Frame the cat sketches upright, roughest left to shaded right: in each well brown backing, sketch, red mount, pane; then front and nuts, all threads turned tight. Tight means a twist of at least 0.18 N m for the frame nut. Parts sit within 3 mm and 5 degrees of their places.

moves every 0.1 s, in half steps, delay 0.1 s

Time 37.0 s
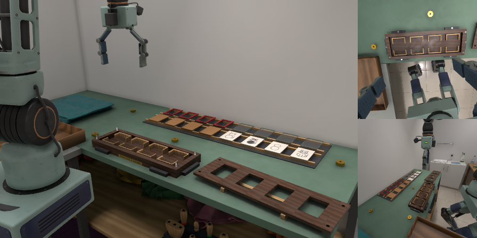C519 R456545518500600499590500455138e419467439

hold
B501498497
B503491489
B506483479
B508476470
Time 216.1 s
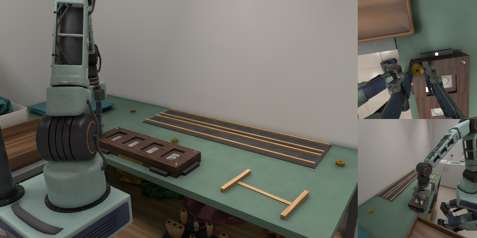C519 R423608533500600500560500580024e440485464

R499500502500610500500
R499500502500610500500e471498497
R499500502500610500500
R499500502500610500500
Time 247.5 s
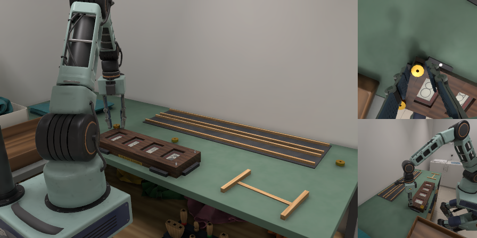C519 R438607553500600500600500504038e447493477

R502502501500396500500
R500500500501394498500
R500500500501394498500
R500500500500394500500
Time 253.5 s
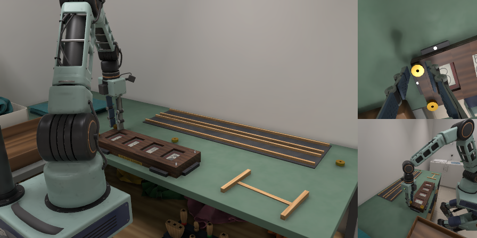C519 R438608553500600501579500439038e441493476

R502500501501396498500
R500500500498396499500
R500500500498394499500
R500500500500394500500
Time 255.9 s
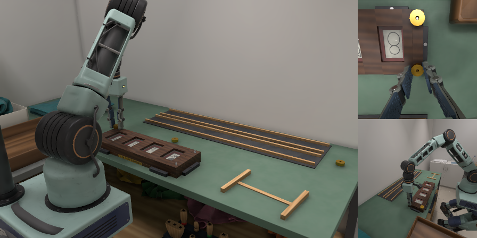C519 R438608553500600500408500538025e467500479

R500500500500610500500
R500500500500610500500
R500500500500608500500
R500500500500610500500
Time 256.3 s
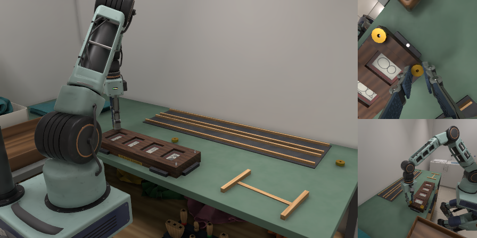C519 R438608553499600500462500593025e460497478

R499500502500608500500
R499500502499608502500
R499500502499610502500
R499500502500610500500
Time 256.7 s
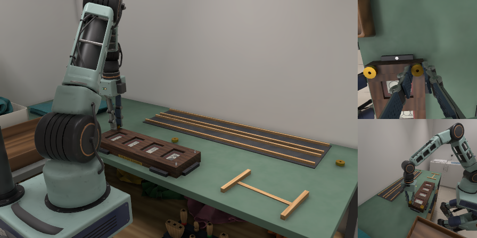C519 R438608553500600500552500585025e453495477

R499500502500608500500
R499500502499608502500
R499500502499610502500
R499500502500610500500
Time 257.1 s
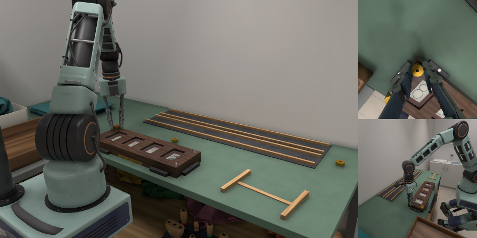C519 R438608553500600500598500519025e447494477

R499500502500610500500
R499500502500610500500
R500500500500610500500
R500500500500608500500
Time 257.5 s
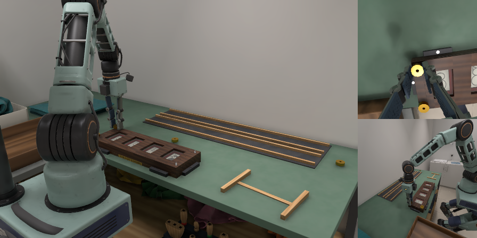C519 R438608553500600500579500439024e440493477

R500500500502608501500
R500500500502610501500
R497500501499610502500
R497500501499610502500
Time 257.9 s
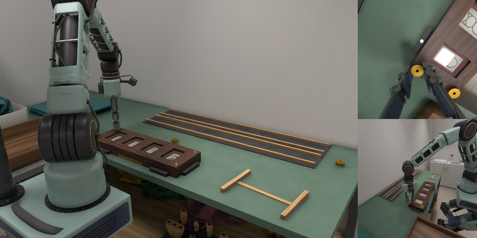C519 R438608553500600500509500400024e434493477

R497500501500610500500
R498500499500608500500
R498500499500604500500
R498500499500586500500
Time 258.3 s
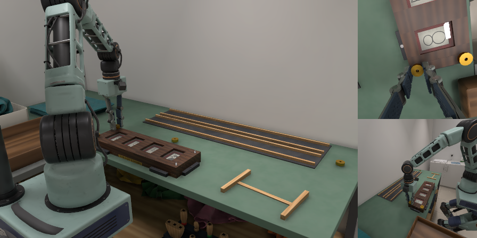C519 R438608553500600500432500427024e428494477

R497500501500558500513
R497500501500510500500
R500500500500462500500
R503500499500426500500
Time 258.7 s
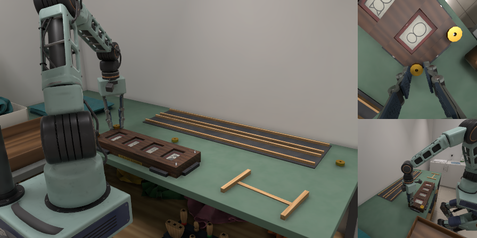C519 R438608553500600500408500460035e425495477

R501500498500406500500
R500500500500396500500
R502500501500394500500
R502500501501396498500
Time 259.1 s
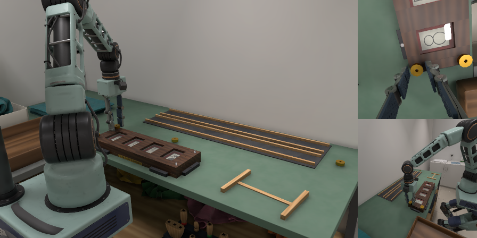C519 R438608553500600500452500412038e430494477

R500500500501394498500
R498500499500394500500
R500500500500396500500
R502500501500396500500
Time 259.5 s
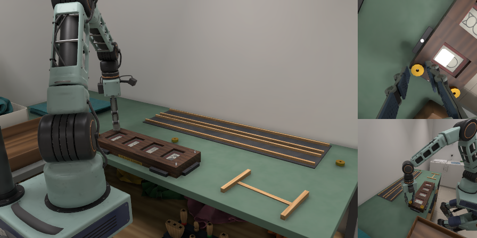C519 R438608553501600500520500402038e436493477

R500500500500396500500
R500500500500394500500
R500500500500396500500
R500500500501396498500
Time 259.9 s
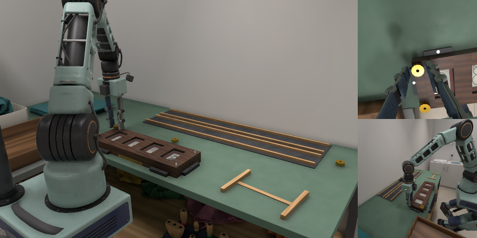C519 R438608553500600500589500455038e442493477

R500500500501394498500
R500500500500394500500
R500500500500396500500
R500500500500396500500
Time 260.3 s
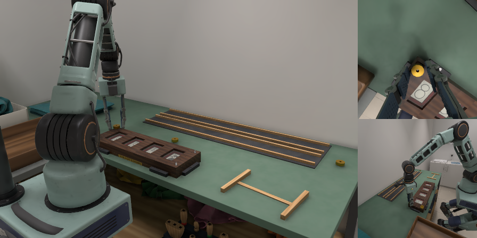C519 R438608553500600500594500533038e448494477

R500500500501396498500
R502500501501394498500
R501500498500394500500
R500500500500396500500
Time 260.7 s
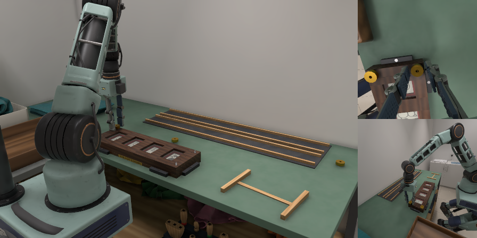C519 R438608553500600500542500591038e454495477

R500500500501396498500
R500500500501394498500
R500500500500394500500
R502500501500396500500
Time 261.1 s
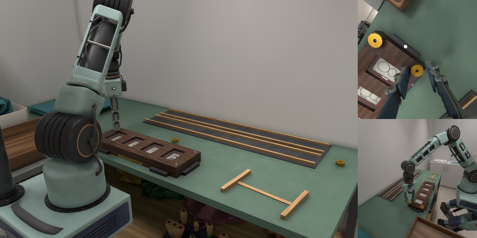C519 R438608553500600500463500593038e461497478

R500500500500396500500
R500500500500396500500
R500500500501400498480e537520505
R500500500501420498500
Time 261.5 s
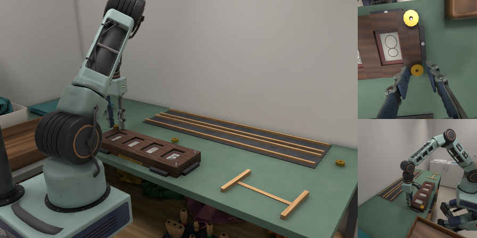C519 R438608553500600499408500538038e468501479

R500502500500442500500
R500502500500470500500
hold
hold
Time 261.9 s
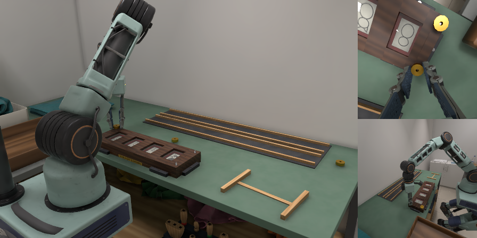C519 R438608553500600500400500494026e472504480

R500502500499546502500
R500502500499592502500
R500502500500606500500
R500502500500608500500
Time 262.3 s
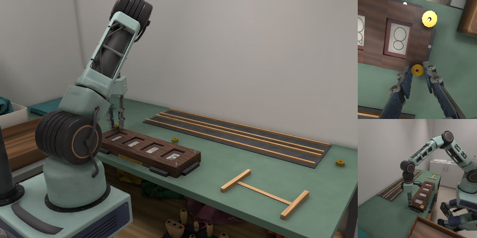C519 R438608553500600500404500527026e470502479

R498502499500608500500
R498502499499608502500
R498502499499608502500
R497502501497608501500
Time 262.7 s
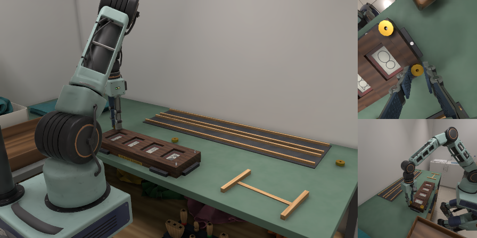C519 R438608553499600500454500589026e463498478

R497502501498608499500
R497502501500608500500
R497502501500608500500
R499500502499608502500
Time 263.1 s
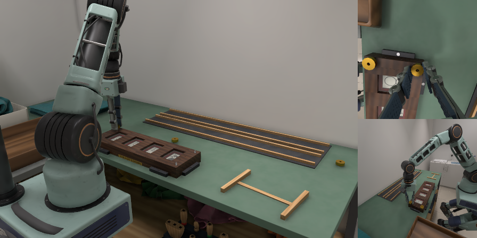C519 R438608553500600500535500594026e455495478

R500500500499608502490
R500500500500608500500
R500500500500606500500
R500500500499608502500
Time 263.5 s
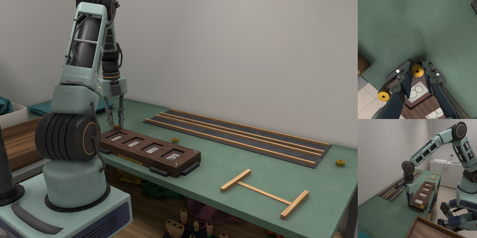C519 R438608553500600500592500538024e449494477

R498500499499608502500
R498500499499608502500
R498500499499608502500
R498500499499608502500
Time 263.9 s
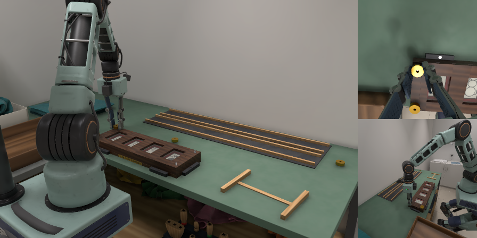C519 R438608553500600500591500458024e443493477

R498500499499608502500
R498500499499604502500
R496500498500588500500
R496500500500574500500
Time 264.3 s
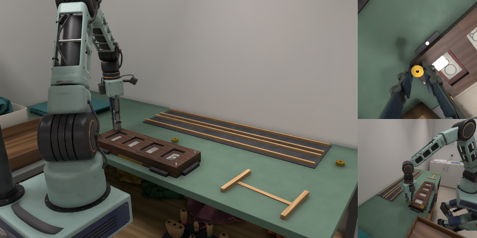C519 R439608553500600500532500405024e437493477

R497500501500566500500
R497500501499564502500
R497500501499564502500
R497500501500564500500
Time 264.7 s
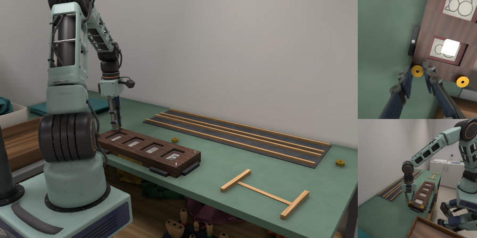C519 R439608553501600500480500402024e433494477

R497500501500562500500
R497500501500562500500
R497500501502564501500
R497500503502564501500
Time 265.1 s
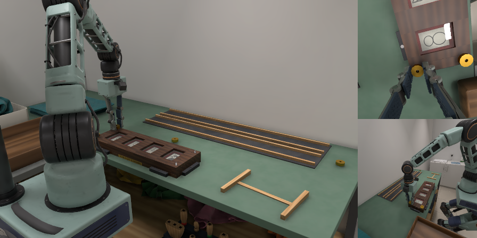C519 R438608552501600499436500423024e429494477

R497500503499564502500
R500500500500492500500
hold
hold
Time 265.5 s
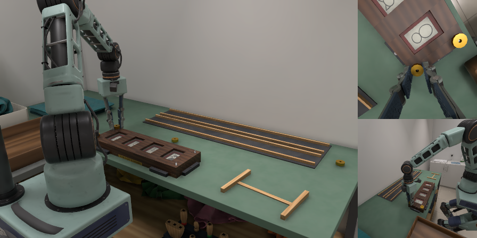C519 R438608553500600499414500449025e427495477

hold
hold
R500500500500514500500
R500500500500526500500
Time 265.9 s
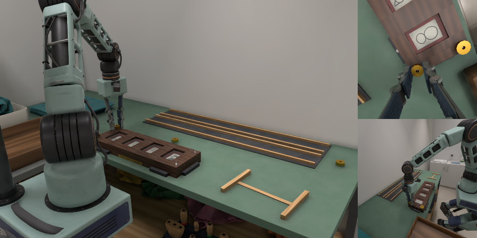C519 R438608553501600500421500439024e427494477

R501500498500520500500
hold
hold
R500500500500502500519
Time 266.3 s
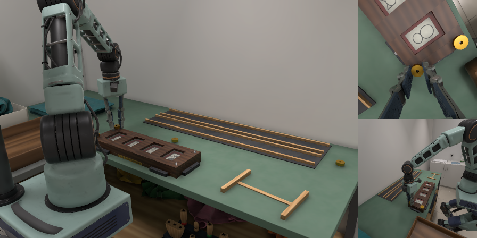C519 R438608552500600500415500447025e427494477

hold
hold
hold
hold
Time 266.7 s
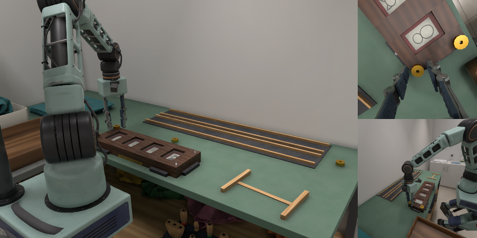C519 R438608552500600500415500448044e427494477

hold
R500496500
R500480500
R507460499500496500500
R537456489500472500500
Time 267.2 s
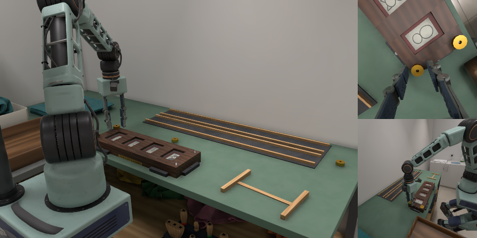C519 R438606552500600500415500448044e427494476

R571464482500446500500
R583478478500428500500
R580492479499420497500
R573500481499416497500
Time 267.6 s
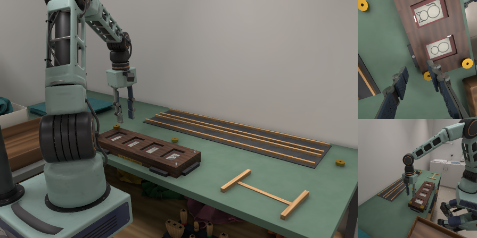C519 R451599549500600501438501421044e434490472

R570500482500416500500
R569500481500416500500
R565502484498416499500
R565500484499418497500
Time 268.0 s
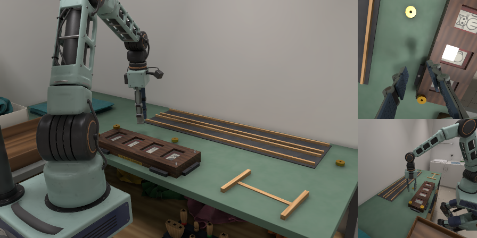C519 R466599545500600500497500400044e444488470

R566500482501418498500
R569500479500416500500
R573506481498416499500
R574524483499420497500
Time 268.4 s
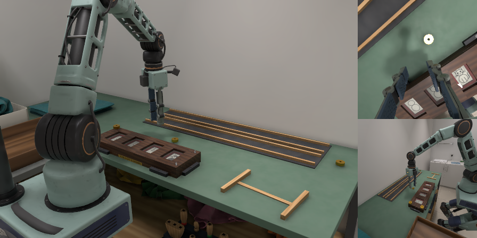C519 R481599541500600500557500418044e453488468

R563542483501430498500
R540548488500454500500
R517542496500478500500
R502524501
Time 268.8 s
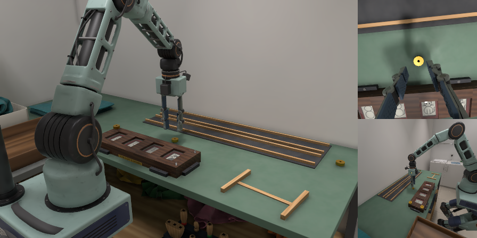C519 R494606537500600500589500455044e462491469

hold
R498500499
hold
R500504500
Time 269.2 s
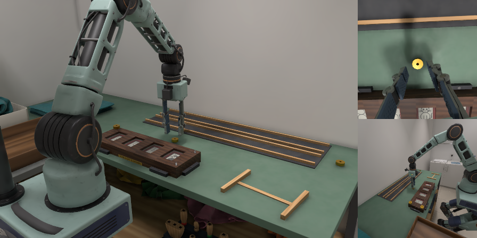C519 R494609537500600500591500458044e463492470

R504518502
R506534502
R505534504
R502524501
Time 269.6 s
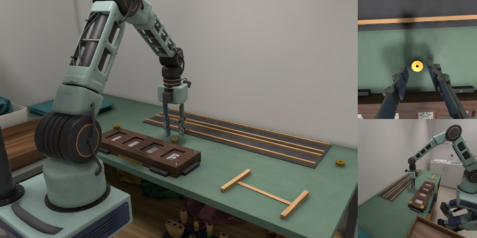C519 R495613537500600500591500458044e464494472

R500514500
R500508500500500500473
hold
hold
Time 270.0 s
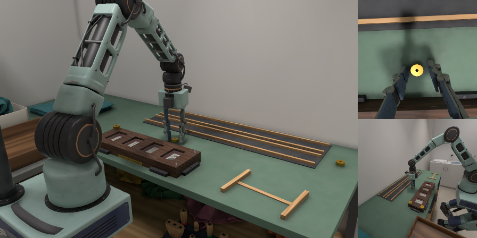C519 R495617538500600500591500458044e465495474

hold
hold
hold
R500498500
R500482500
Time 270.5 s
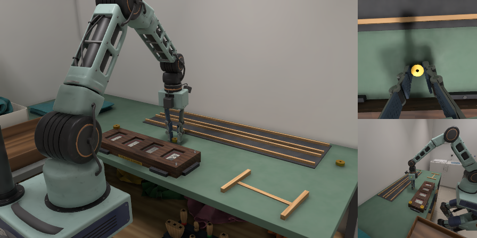C519 R495617538500600500591500458026e465495474

R500462500
R500436496500496500500
R503422488500490500500
R515426465500476500500
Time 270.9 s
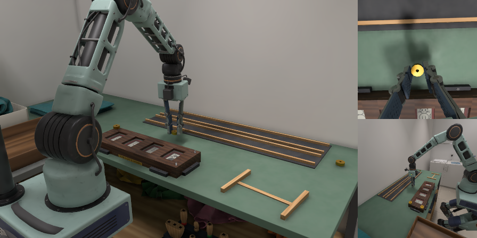C519 R495607537500600500592500460026e463492470

R527444440498460499500
R535468421500446500500
R536488415500440500500
R537498411498438499500
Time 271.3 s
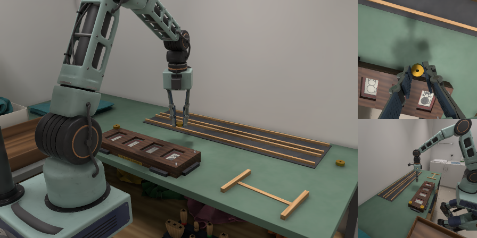C519 R501597523500600501600500492026e462485457

R537500411498438499500
R536500413498446499500
R533502421498456499500
R525506441498472499500
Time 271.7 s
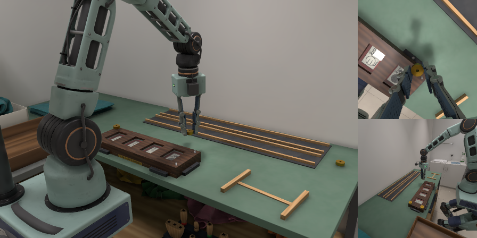C519 R509597504500600501594500534026e463480446

R515510463498486499500
R509506484
hold
R500500500
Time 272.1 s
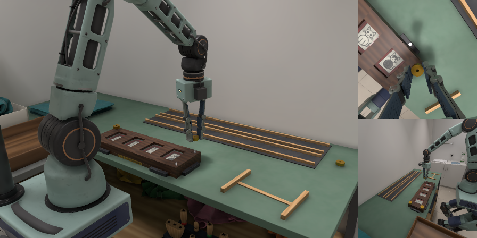C519 R512598497500600500590500543026e463479442

hold
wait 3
R502500501
hold
hold
